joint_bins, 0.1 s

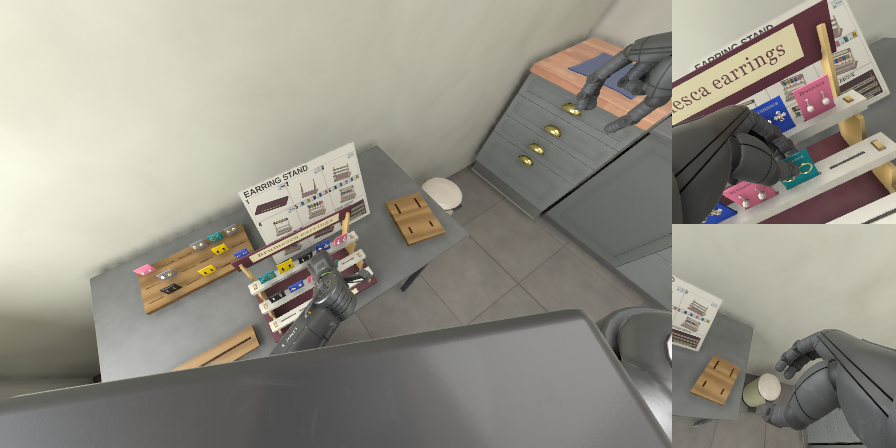R joints 75 105 -42 126 98 -81 26, 359 -401 1371, 0 0 -100, 100 0 0, 36, tips 13 15 104, 20 63 105, 5 63 105, -9 34 56, -18 32 50. L joints -9 0 -47 101 -46 -68 83, 376 -33 921, 23 -21 -95, -89 -44 -12, 0, tips 12 -33 105, 21 -46 106, 5 -45 106, -8 -35 48, -18 -34 44. Torso joints 921. Base. Camera 118 -12 1576, 51 -7 -86, -14 -99 0

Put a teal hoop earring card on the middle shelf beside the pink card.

128 128 128 128 128 128 128 114 128 128 128 128 128 128 128 128 128 128 128 128 128 128 128 128 128 128 128 128 128 128 15 128 129 128 128 128 128 128 127 128 128 128 128 128 128 128 128 128 128 128
